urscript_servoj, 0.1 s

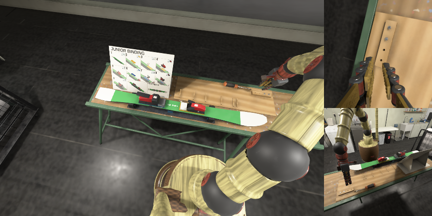R joints 32 31 23 77 3 31 43, 675 -387 122, 28 -14 -95, -94 -24 -24, 17. Torso joints 261. Base. Camera 41 196 875, 45 7 -89, 14 -99 0
servoj([0.5525, 0.5334, 0.4046, 1.3395, 0.0560, 0.5423, 0.7552])
rq_move(223)
set_torso([0.261])
set_base([0.000, 0.000, 0.0000])

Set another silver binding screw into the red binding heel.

servoj([0.5841, 0.7365, 0.3043, 1.1106, 0.0350, 0.8438, 0.7328])
set_torso([0.252])
set_base([0.000, 0.000, 0.0001])
